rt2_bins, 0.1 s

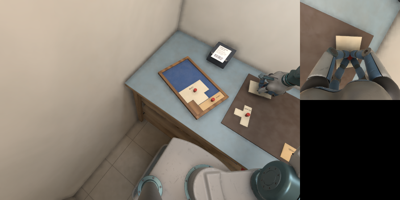R 680 -68 47, 32 11 -94, 86 -45 24, 11, tips 0 -15 157, 15 0 157, 0 15 158, -16 0 157. Base. Camera -9 199 727, 35 25 -90, 58 -81 0

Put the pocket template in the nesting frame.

0 128 128 134 128 128 128 255 128 128 128 128 128 128 128 128 128 128 128 128 128 128 128
